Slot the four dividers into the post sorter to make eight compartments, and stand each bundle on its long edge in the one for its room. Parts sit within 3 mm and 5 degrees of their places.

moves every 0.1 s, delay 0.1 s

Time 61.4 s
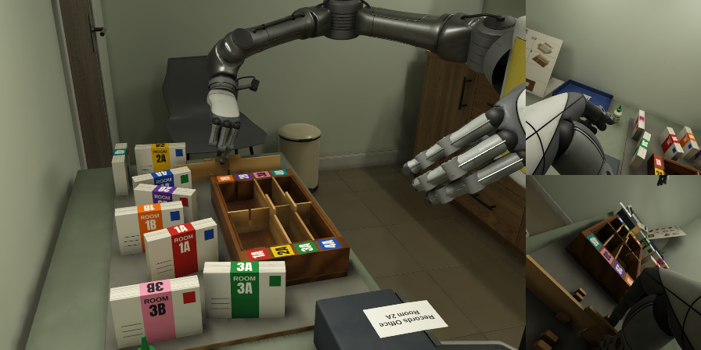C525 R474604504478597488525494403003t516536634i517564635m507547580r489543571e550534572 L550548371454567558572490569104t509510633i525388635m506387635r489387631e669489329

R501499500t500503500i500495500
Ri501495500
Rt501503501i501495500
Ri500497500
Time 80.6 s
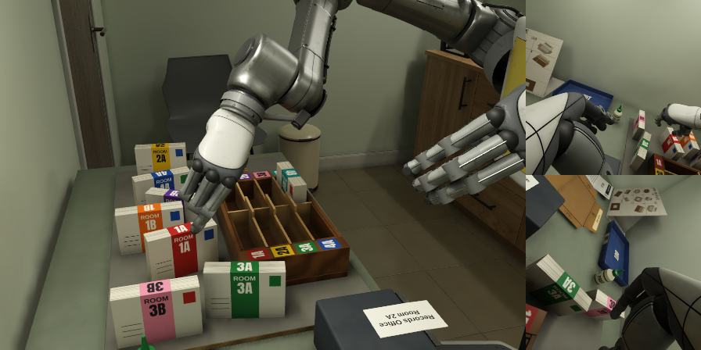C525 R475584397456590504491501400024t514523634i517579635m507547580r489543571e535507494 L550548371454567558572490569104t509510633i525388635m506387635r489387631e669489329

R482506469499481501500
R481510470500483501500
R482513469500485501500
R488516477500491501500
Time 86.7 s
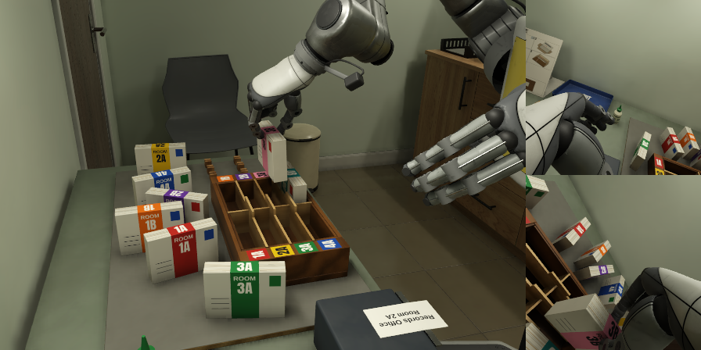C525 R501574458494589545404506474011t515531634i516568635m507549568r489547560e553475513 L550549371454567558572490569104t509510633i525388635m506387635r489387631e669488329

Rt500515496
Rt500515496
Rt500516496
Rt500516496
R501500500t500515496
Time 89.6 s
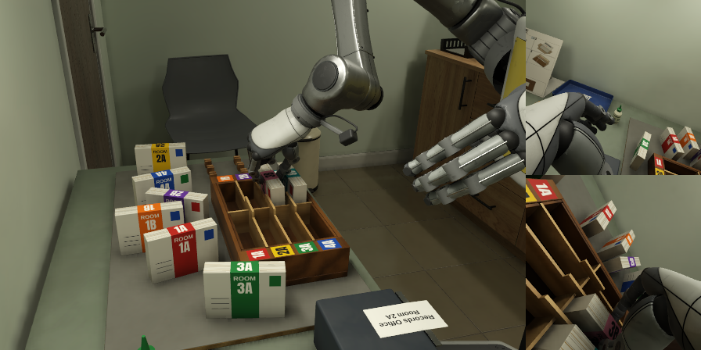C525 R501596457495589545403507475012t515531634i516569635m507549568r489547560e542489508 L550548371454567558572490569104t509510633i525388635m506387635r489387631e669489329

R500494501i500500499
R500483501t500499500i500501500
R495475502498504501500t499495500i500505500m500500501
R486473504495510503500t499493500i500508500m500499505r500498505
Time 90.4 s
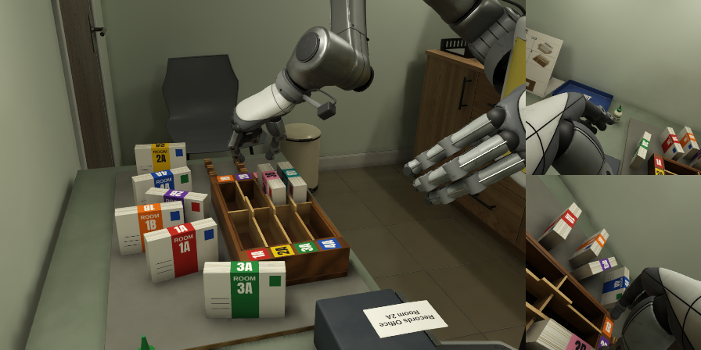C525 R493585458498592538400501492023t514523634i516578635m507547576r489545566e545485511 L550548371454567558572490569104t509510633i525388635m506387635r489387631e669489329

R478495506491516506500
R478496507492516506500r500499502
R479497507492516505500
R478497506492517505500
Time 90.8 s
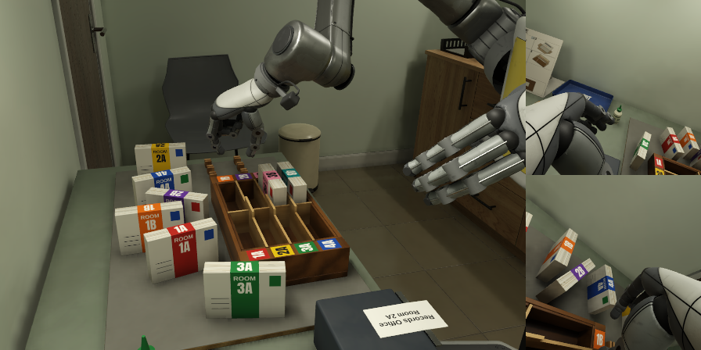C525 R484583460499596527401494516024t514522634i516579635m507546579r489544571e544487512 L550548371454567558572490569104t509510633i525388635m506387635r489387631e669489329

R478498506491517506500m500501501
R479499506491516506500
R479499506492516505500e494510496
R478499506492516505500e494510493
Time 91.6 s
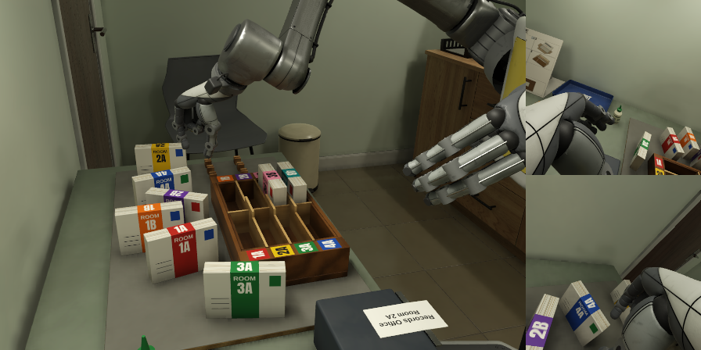C525 R465583463493600504422492562024t514522634i516579635m507547580r489543571e539496510 L550549371454567558572490569104t509510633i525388635m506387635r489387631e669489329

R479503506492516505500
R480505505491517505500
R480508506492516506500e493517491
R481512506492515505500e493518489
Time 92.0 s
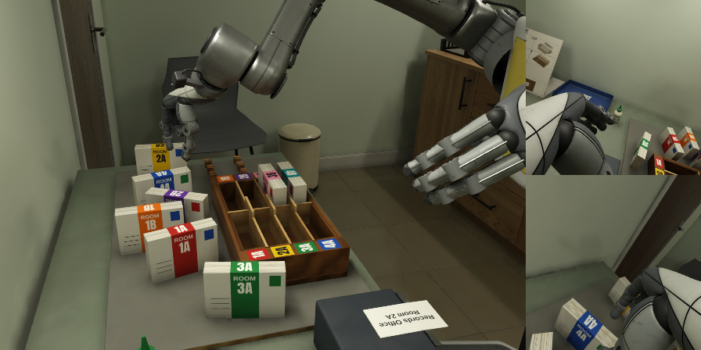C525 R455584465486599495439496579024t514522634i516579635m507547580r489543571e536502508 L550549371454567558572490569104t509510633i525388635m506387635r489387631e669489329

R484515504494512504500e493521491
R490517503496508503500e493520494
R496513502e495514495
R499506502
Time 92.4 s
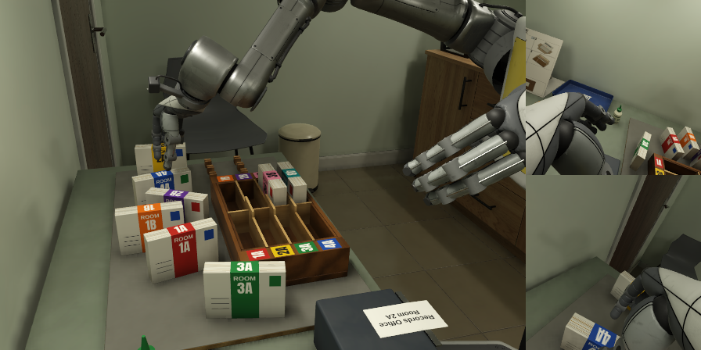C525 R448591466480597489454500589024t514522634i516579635m507547580r489543571e533509505 L550549371454567558572490569104t509510633i525388635m506387635r489387631e669489329

hold
hold
hold
R501509501t501503500i500498500
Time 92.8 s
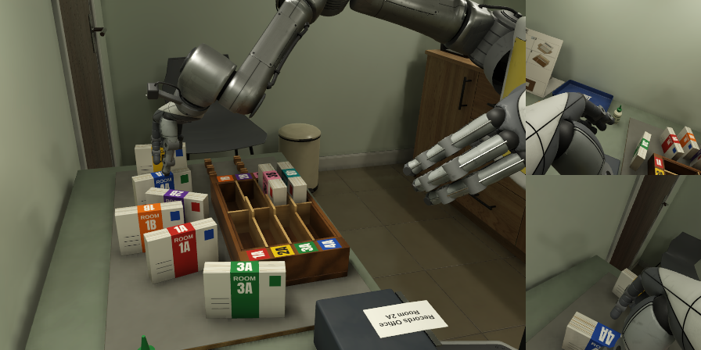C525 R448592466479597489454500589024t514522634i516579635m507547580r489543571e533511505 L550548371454567558572490569104t509510633i525388635m506387635r489387631e669489329

R501518502t501504500i500497500
R501517502t501504500
R501507501t501503500i500497500
R501501500t501503500i500497500
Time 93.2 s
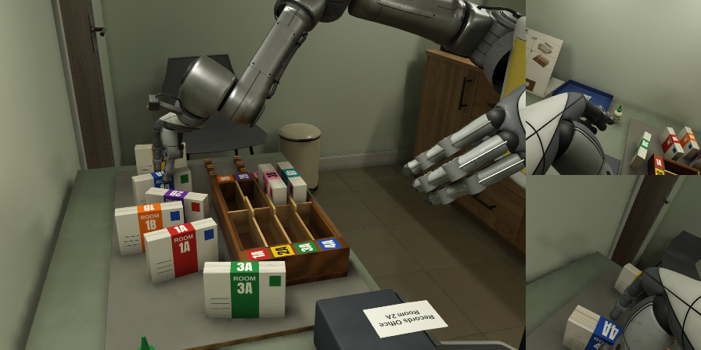C525 R447598466479597489454500589020t515526634i517577635m507547580r489543571e532514505 L550549371454567558572490569104t509510633i525388635m506387635r489387631e669489329

hold
Rt501503500i500497500
hold
Rt500503500i499497500
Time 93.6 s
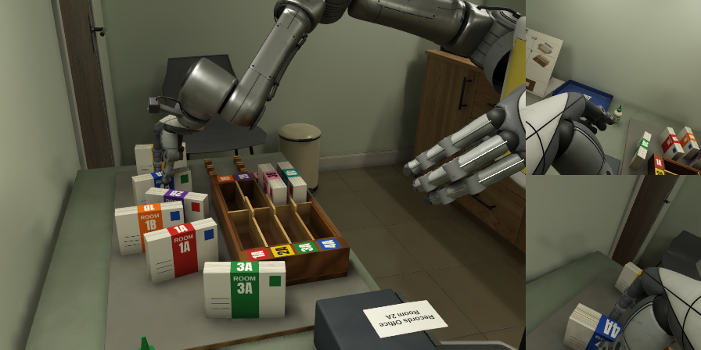C525 R447598466479597489454500589015t515529634i517573635m507547580r489543571e531514505 L550548371454567558572490569104t509510633i525388635m506387635r489387631e669489329

Rt500503500i499497500
Ri500497500
R501497501t500499500i500501500
R502488501t500505499i501494499m500500499r500500499
R502475501500499500500t501512497i502488497m500500496r500500497
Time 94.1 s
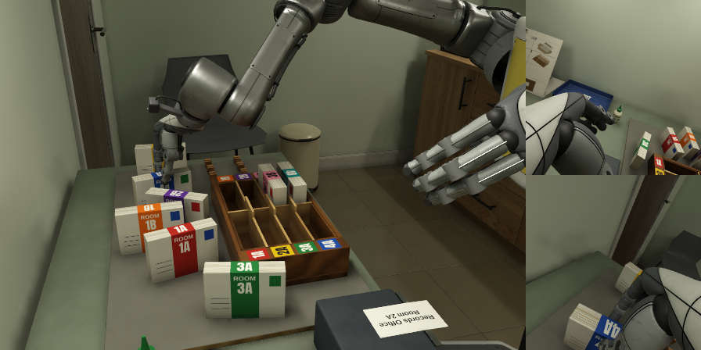C525 R447598466479597489454500589013t515531634i516572635m507547580r489543571e532514505 L550549371454567558572490569104t509510633i525388635m506387635r489387631e669489329

R506460499500494500500t501516495i502484495e508474506
R510451498500490500500t501513496i502487496m500500497r500500497e512466512
R516450495500485500500t500507498m500500497r500500497e514464519
R516462494500485500500t498490504i498510504m500500504r500500503e512473518
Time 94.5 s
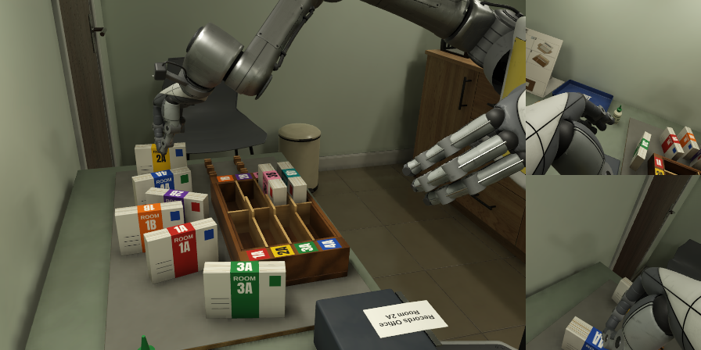C525 R450582465480597487445500584000t518544630i518557631m507547576r489543568e535504508 L550549371454567558572490569104t509510633i525388635m506387635r489387631e669489329

R510481497t498493504i498507504
R503495500t499496503i499505503
Rt500502501i500498501
Rt501505500i501495500
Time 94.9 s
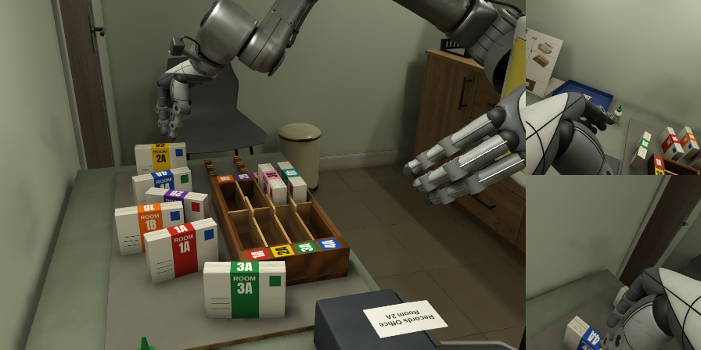C525 R453574463481597485437500577002t516538634i517564636m507547580r489543571e538497513 L550549371454567558572490569104t509510633i525388635m506387635r489387631e669489329

Rt501505500i501495500
Rt500501500i500498500
R500503502500502500500t499494500i499505500
R497509503500504500500t498490500i498509500
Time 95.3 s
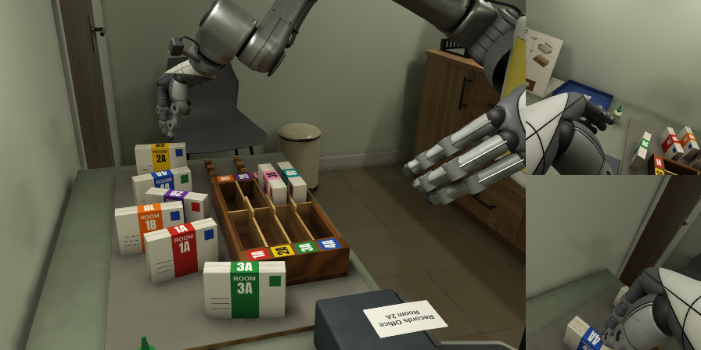C525 R453574463481597485437500578000t517542635i518560636m507547580r489543571e538497513 L550548371454567558572490569104t509510633i525388635m506387635r489387631e669489329

R493517504500508500500t498488500i499511500
R490523506500511500500t498489500i499512500
R490527506500512500500t499490500i500511500
R492528505500510500500
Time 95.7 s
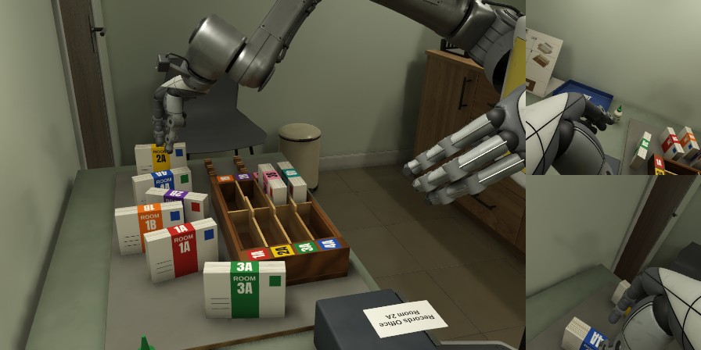C525 R450582465480597487447500585016t515528635i516573636m507547580r489543571e536502509 L550549371454567558572490569104t509510633i525388635m506387635r489387631e669489329

R496524504500507501500e493520488
R499518503e496513492
R501509501
R501503501
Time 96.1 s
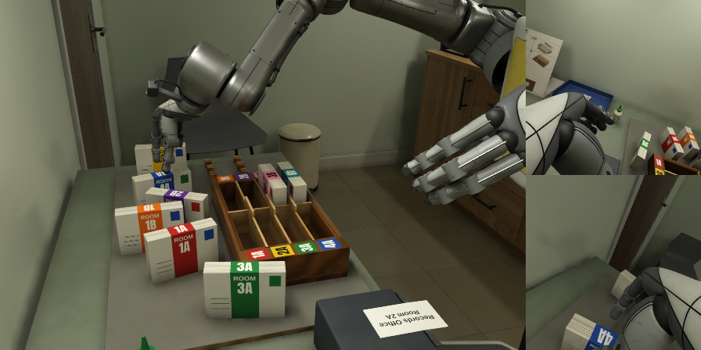C525 R448592466479597489454500589023t514523634i516579636m507547580r489543571e533510505 L550549371454567558572490569104t509510633i525388635m506387635r489387631e669489329

hold
hold
R501509501t501503500i500498500
R501517501t501506500i500495500
R501516501t501507500i500494500
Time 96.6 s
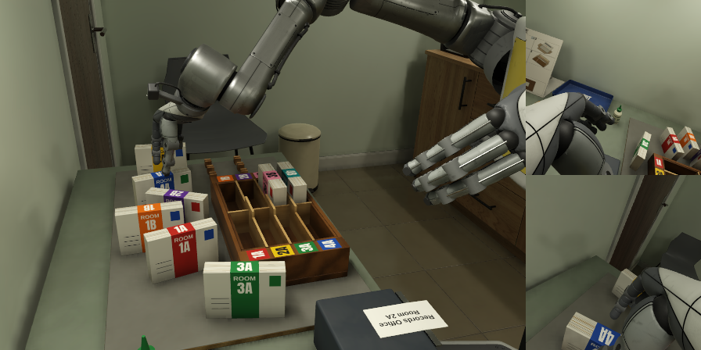C525 R448593466478597489454500589023t514524634i517578636m507547580r489543571e532511505 L550548371454567558572490569104t509510633i525388635m506387635r489387631e669489329

R501508501t501506500i500494500
Rt501505500i500494500
Rt501504500i500494500
R501499501t500501499i500498499
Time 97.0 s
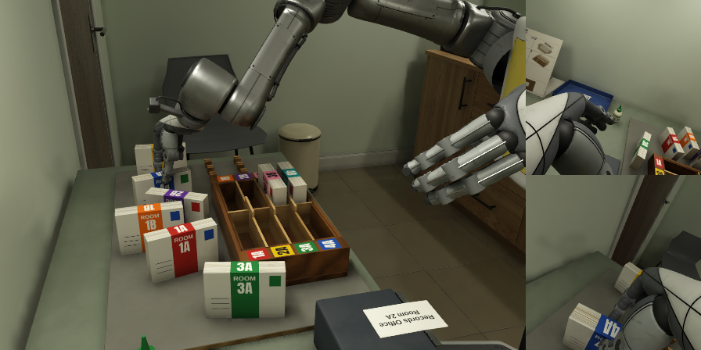C525 R448598466479597489454500589012t515531635i517572636m507547580r489543571e532514505 L550549371454567558572490569104t509510633i525388635m506387635r489387631e669489329

Rt501507498i501492498m500500499r500500499
Rt501514496i502486496m500500496r500500497
Rt502518495i503483495
Rt501518495i502484495m500500497r500500497
R501497501t502519495i502483495m500500497r500500497
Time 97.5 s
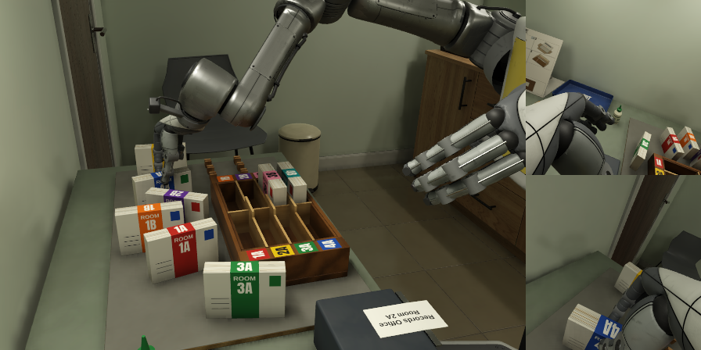C525 R447598466479597489454500589010t515532634i517569636m507547577r489543569e532514505 L550549371454567558572490569104t509510633i525388635m506387635r489387631e669489329

R501487501t502518495m500500497r500500497
R502475501499499500500t501518494m500500497r500500497
R506460499499494500500t501518494m500500497r500501497e508473507
R510451498500489500500t501517494m500500497r500501497
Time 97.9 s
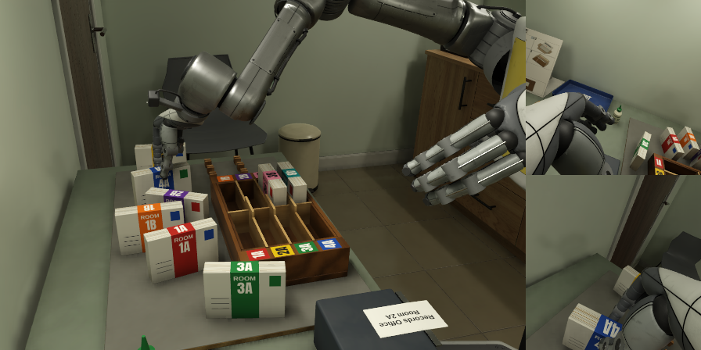C525 R447594466479597489454500589009t516533634i517569636m507548574r489543565e532512506 L550549371454567558572490569104t509510633i525388635m506387635r489387631e669489329

R516449495500485500500t501517495m500500497r500501497
R521454492500482500500t501517495m500500497r500501498
R527460489500480499500t501517495m500501497
R531465487500480499500t501517495r500502499e518471521
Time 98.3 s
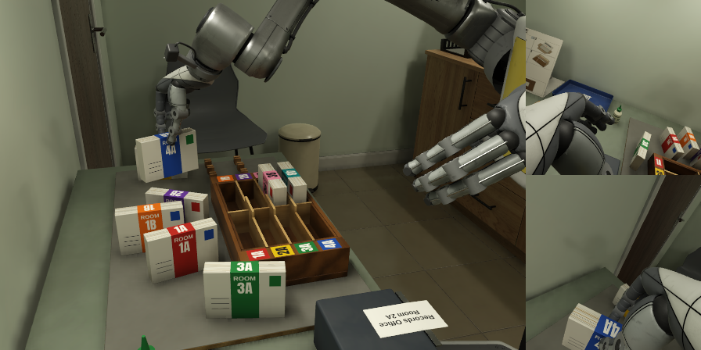C525 R453575464481597485437500578009t516533634i517569636m507548570r489545561e538497514 L550549371454567558572490569104t509510633i525388635m506387635r489387631e669489329

R536471484500480500500t501517495e518474519
R539475482500480500500t501517495e517478519
R541481481500480499500t501517495e514483518
R542485481499479499500t501517495e513486517
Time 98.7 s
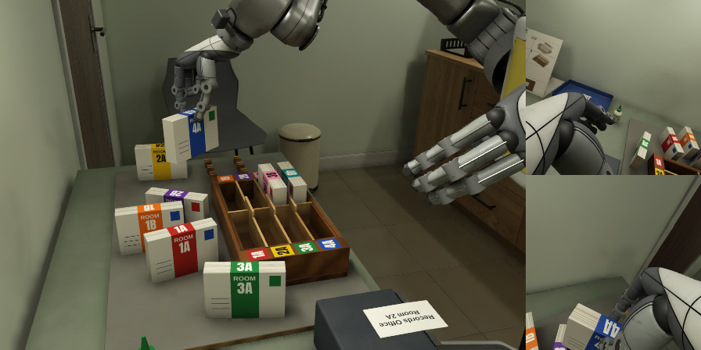C525 R467562457486597481418499557010t516533634i517569636m507549568r489547560e546486522 L550549371454567558572490569104t509510633i525388635m506387635r489387631e669489329

R543489481499479499500t501517495i503482494e512489516
R543492480500480499500t501517495e510491513
R544494480500480499500t501517495e508493511
R544497479500480499500t501517495e506495510
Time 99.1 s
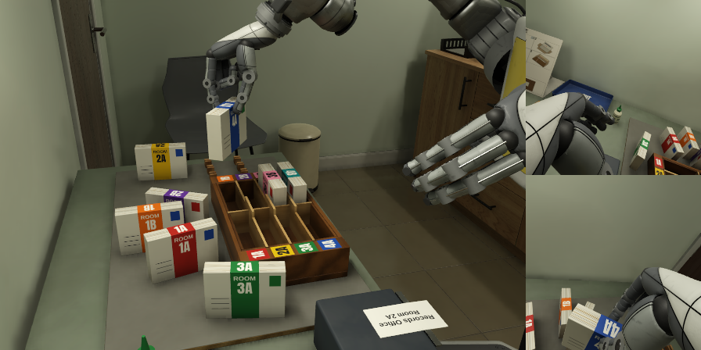C525 R485557448492597478405499531010t516533634i517569636m507549568r489547560e551480529 L550548371454567558572490569104t509510633i525388635m506387635r489387631e669489329

R544500480499480499500t501517495e505498508
R544503479499480499500t501517495e503499506
R543508480499479499500t501517495e499503504
R541514480500480499500t501517495
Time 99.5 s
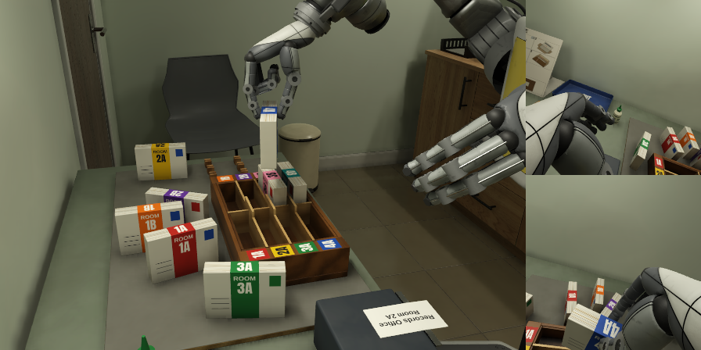C525 R503558439499597476400499503010t516533634i517569636m507549568r489547560e554478532 L550549371454567558572490569104t509510633i525388635m506387635r489387631e669489329

R535526483500483499500t501517495
R529534487499486499500t501517495
R518532493499492499500t501517495
R508524497499496500500t501517495
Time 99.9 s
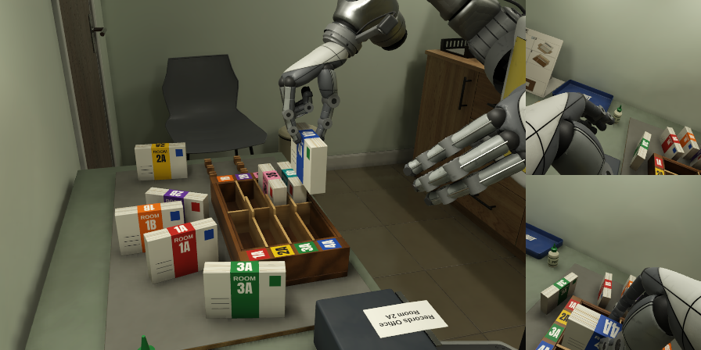C525 R518567432505597477402500478010t516533634i517569636m507549568r489547560e549484532 L550549371454567558572490569104t509510633i525388635m506387635r489387631e669488329

R503513499t501517495
Rt501517495e498502498
R501499501t501517495
Rt501517495
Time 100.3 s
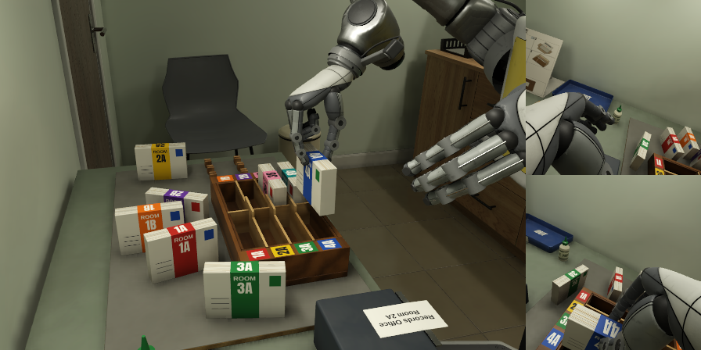C525 R520574431506597477403500475010t516533634i517569636m507549568r489547560e545489531 L550549371454567558572490569104t509510633i525388635m506387635r489387631e669488329

R500500502t501517495
R500507502500501500500t501517495
R501516501500502501500t501517495
R502524500500502502500t502517495
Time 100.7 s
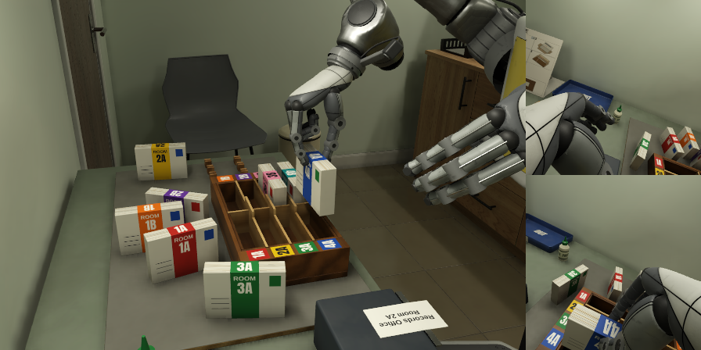C525 R519575431505597477403500475010t516533634i517569636m507549568r489547560e545489531 L550548371454567558572490569104t509510633i525388635m506387635r489387631e669488329

R501528501t502517495
R501529501t502517495e486525496
R502528501t502517495e488524495
R502522501t502517495e490520496
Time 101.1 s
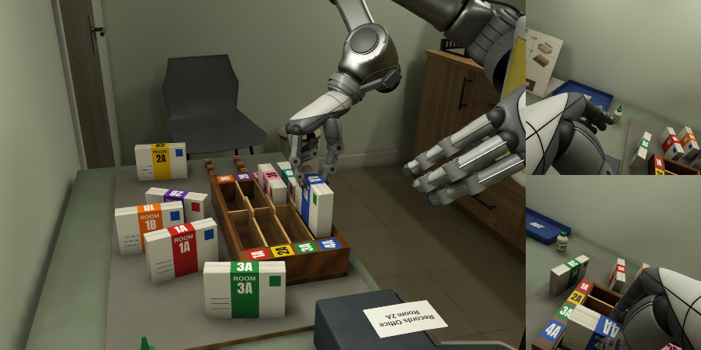C525 R519586431504597477403498477010t516533634i517569636m507549568r489547560e539498529 L550549371454567558572490569104t509510633i525388635m506387635r489387631e669488329

R501516501t502517495e493515498
R501511501t502517495e495511498
R501509501t502517495e496510499
R501505501t502517495e497506499
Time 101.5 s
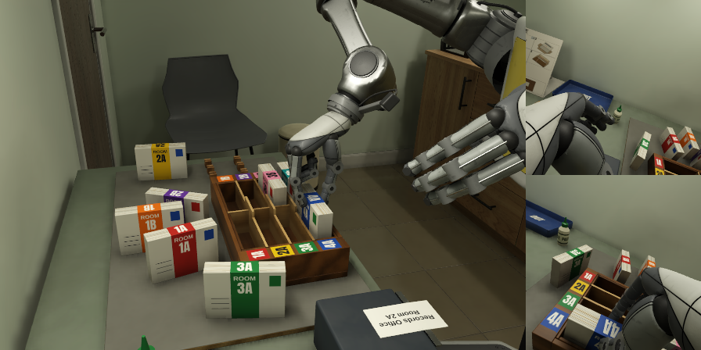C525 R520594431503597477403498477010t516533634i517569636m507549568r489547560e536505528 L550549371454567558572490569104t509510633i525388635m506387635r489387631e669489329

Rt502517495
Rt502517495
Rt502517495
Rt502517495
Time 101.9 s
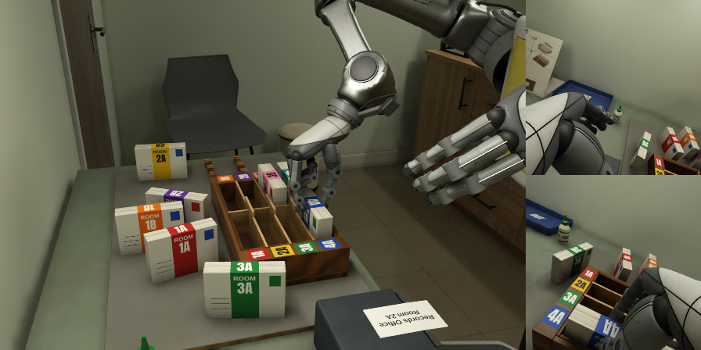C525 R520595431503597477403498477010t516533634i517569636m507549568r489547560e536506528 L550549371454567558572490569104t509510633i525388635m506387635r489387631e669488329

Rt502517495e495519509
Rt502517495e491538516
Rt502517495e490550519
R500499501t502517495e492551515
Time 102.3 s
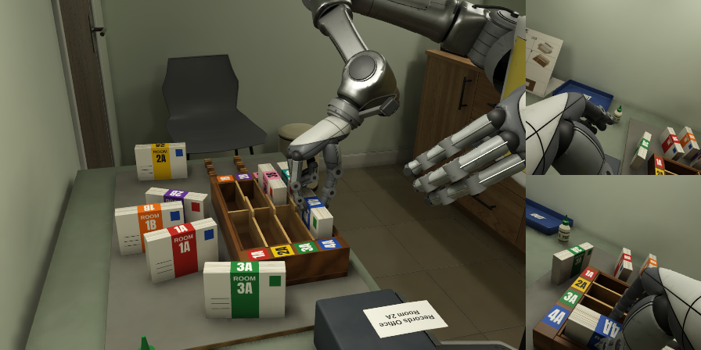C525 R520595431504597477403498477010t516533634i517569636m507549568r489547560e534513531 L550548371454567558572490569104t509510633i525388635m506387635r489387631e669488329

Rt502517495e494553512
Rt502517495e496556509
Rt502517495e497558507
Rt502517495e501560505
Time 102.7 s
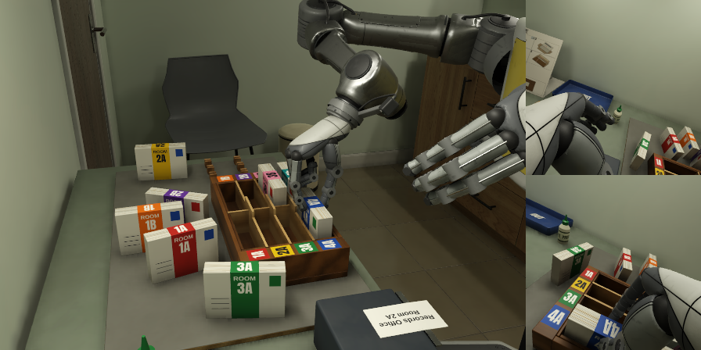C525 R520595431504597477403498477010t516533634i517569636m507549568r489547560e531535537 L550549371454567558572490569104t509510633i525388635m506387635r489387631e669489329

Rt501514496i501486495e503556500 Le496496499
R501500501499501500500t500505499i500495499e503538499
Rt500499500i501500500e501516499
Ri501500500
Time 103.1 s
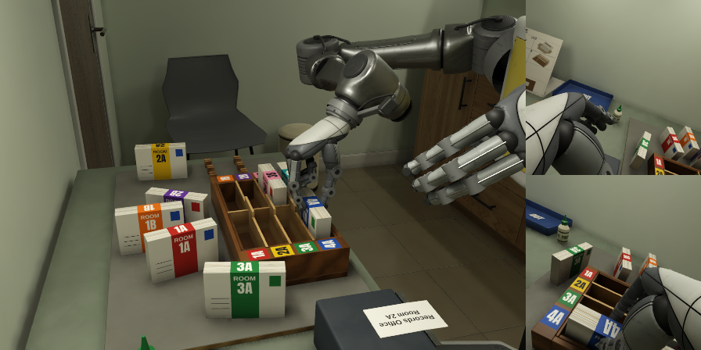C525 R519595431504597476403499477011t515532634i516570636m507549568r489547560e532556537 L550549371454567558572490569104t509510633i525388635m506387635r489387631e669489329

R502498500t500499500i501500500
R501489500500499501500i500501500
R500479499500498501500t500498500i500502500
R496473493501493502500t499494500i499506500m500499503r500499503
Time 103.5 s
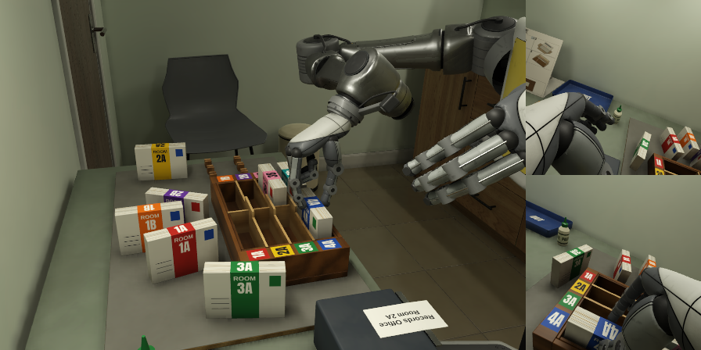C525 R519593431503597476403498477014t515530634i517571636m507549568r489547560e532555537 L550548371454567558572490569104t509510633i525388635m506387635r489387631e669489329

R491475485503487503500t499493500i499507500m500499507r500498506
R488480481504483504500m500498508r500497507
R488487480503482504500m499499508r500498507
R488492481503482504500
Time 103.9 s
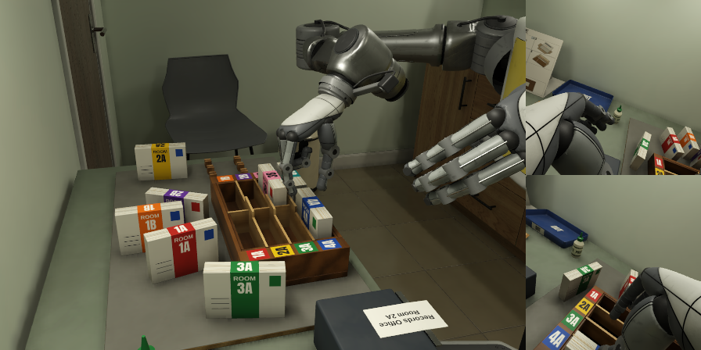C525 R515584424503598481409495459023t514524634i516578636m507547575r489544567e530547534 L550549371454567558572490569104t509510633i525388635m506387635r489387631e669489329

R488494481503482504500r500500503
R488496480503481504500m500501502
R488497479503481504500
R488498480503481505500e497491486
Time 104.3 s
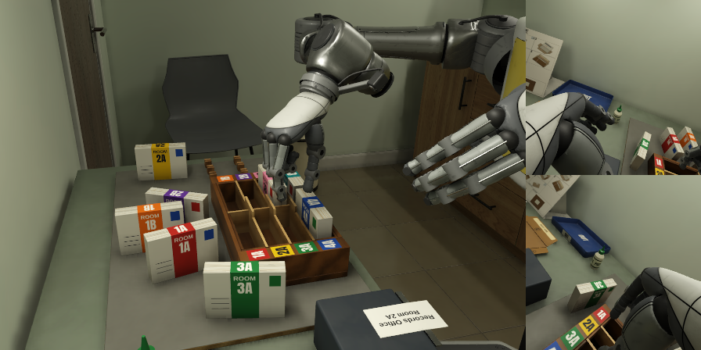C525 R510582416502599487423494436024t514523634i516579636m506547579r489543571e529543529 L550548371454567558572490569104t509510633i525388635m506387635r489387631e669489329

R488498480502481505500e498490485
R488499480502482504500
R488500480503482504500
R487500480503482505500
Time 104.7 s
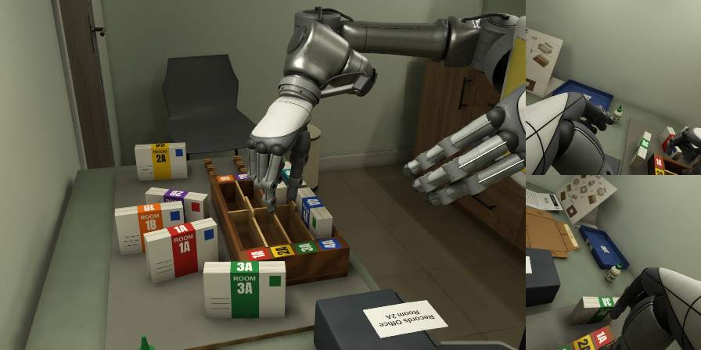C525 R505582407500600492443493418024t514523634i516579636m507547580r489543571e528539522 L550549371454567558572490569104t509510633i525388635m506387635r489387631e669489329

R488501480503481505500
R488502480503481504500
R489502480503481504500
R489503480503482505500
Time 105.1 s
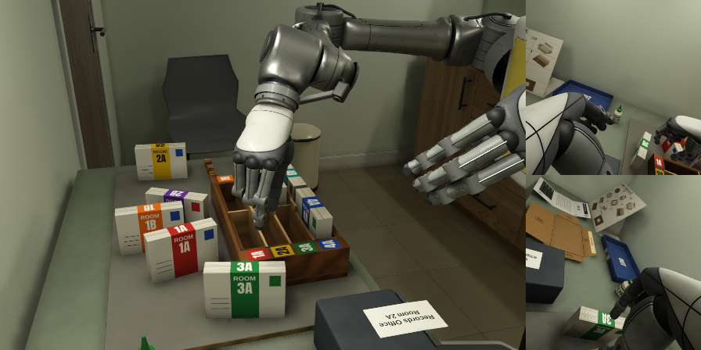C525 R499583399496600496468495405024t514523634i516579636m507547580r489543571e528536513 L550548371454567558572490569104t509510633i525388635m506387635r489387631e669489329

R489506481503482505500
R489510482503482505500
R490513483503484504500
R493516488502488503500
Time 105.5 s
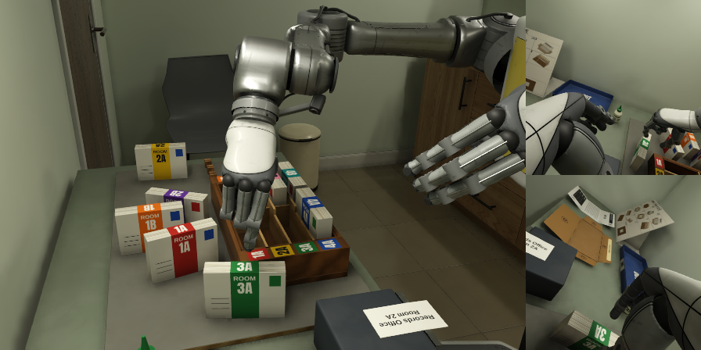C525 R494586391490600499493498400024t514523634i516579636m507547580r489543571e528536501 L550548371454567558572490569104t509510633i525388635m506387635r489387631e669489329

R496516493501493502500
R499511498
hold
hold
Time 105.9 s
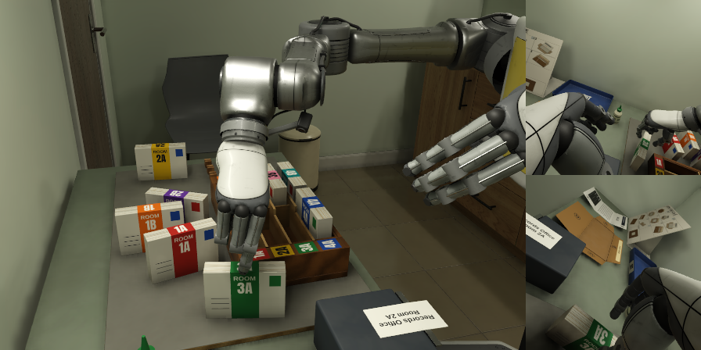C525 R492592388488599500502500400024t514523634i516579636m507547580r489543571e529541494 L550549371454567558572490569104t509510633i525388635m506387635r489387631e669489329

hold
R501509501t501502500i500497500e501503500
R502518502t501505500i500493500
R502517502t501505500i500493500
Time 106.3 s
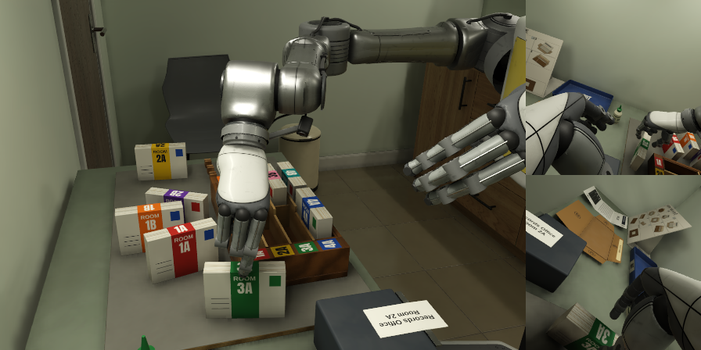C525 R492595388488599500502500400022t514524634i517578636m507547580r489543571e529541494 L550548371454567558572490569104t509510633i525388635m506387635r489387631e669489329

R501509501t501505500i500493499
Rt501504500i500493499
Rt501504500i500494500
Rt500500499i499500500
